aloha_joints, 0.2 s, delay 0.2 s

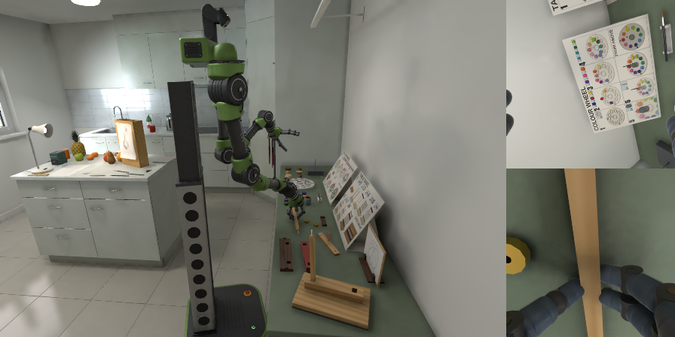R joints -41 7 62 -39 -40 -100, 450 69 824, 4 21 -98, -99 17 0, 10, tips 0 -14 144, 12 14 146, -12 14 147. L joints 25 -8 137 0 -103 -51, 494 335 1213, 85 -16 -51, -38 48 -79, 126, tips 0 75 145, 12 -74 147, -12 -74 147. Torso joints 829. Base. Camera 21 -1346 1618, 13 94 -32, 99 -14 -3
[0.431, -0.140, 2.398, -0.002, -1.794, -0.888, 1.00, 0.000, 0.075, 0.145, 0.012, -0.074, 0.147, -0.012, -0.074, 0.147, -0.719, 0.118, 1.078, -0.676, -0.695, -1.754, 0.08, 0.000, -0.014, 0.144, 0.012, 0.014, 0.146, -0.012, 0.014, 0.147, 0.829, 0.000, 0.000, 0.000]

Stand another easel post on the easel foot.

[0.431, -0.140, 2.398, -0.002, -1.794, -0.888, 1.00, 0.000, 0.075, 0.145, 0.012, -0.074, 0.147, -0.012, -0.074, 0.147, -0.747, 0.008, 1.343, -0.708, -0.778, -1.743, 0.00, 0.000, 0.004, 0.136, 0.012, 0.000, 0.140, -0.012, -0.002, 0.139, 0.829, 0.000, 0.000, 0.000]
